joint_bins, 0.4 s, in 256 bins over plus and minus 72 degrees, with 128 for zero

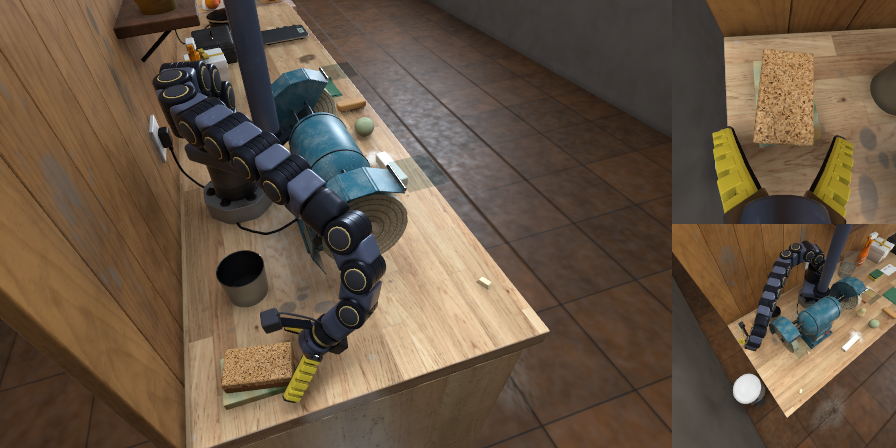R joints -28 31 -25 5 -28 33 140, 316 358 39, 34 -55 -76, -85 -53 1, 80. Camera 526 600 630, -61 -38 -70, -47 88 -7

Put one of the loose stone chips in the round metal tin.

115 121 134 131 142 127 118 231
